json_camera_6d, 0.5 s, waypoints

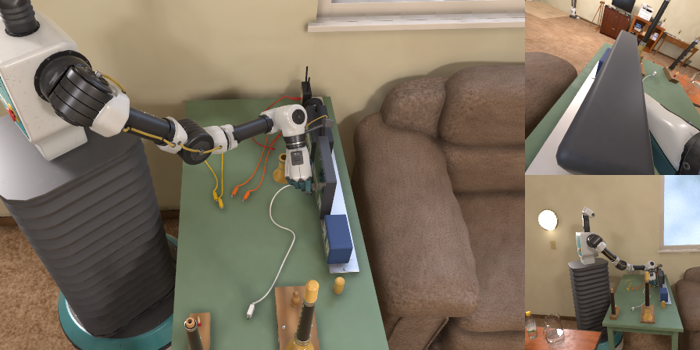R 143 39 1443, 27 66 70, -7 74 -67, 6, tips 13 34 106, 18 64 108, 6 45 63, -10 43 56, -22 42 51. Base. Camera 1922, 1 -65 -76
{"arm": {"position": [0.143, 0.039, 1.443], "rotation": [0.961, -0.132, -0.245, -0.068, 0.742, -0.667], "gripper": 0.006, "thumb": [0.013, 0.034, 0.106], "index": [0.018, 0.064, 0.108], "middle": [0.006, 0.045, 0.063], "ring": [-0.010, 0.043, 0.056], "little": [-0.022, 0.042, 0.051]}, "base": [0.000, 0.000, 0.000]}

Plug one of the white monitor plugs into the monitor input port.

{"arm": {"position": [0.151, 0.038, 1.443], "rotation": [0.956, -0.109, -0.272, -0.102, 0.745, -0.659], "gripper": 0.000, "thumb": [0.022, 0.061, 0.086], "index": [0.025, 0.036, 0.087], "middle": [0.006, 0.045, 0.063], "ring": [-0.010, 0.043, 0.056], "little": [-0.022, 0.042, 0.051]}, "base": [0.000, 0.000, 0.000]}
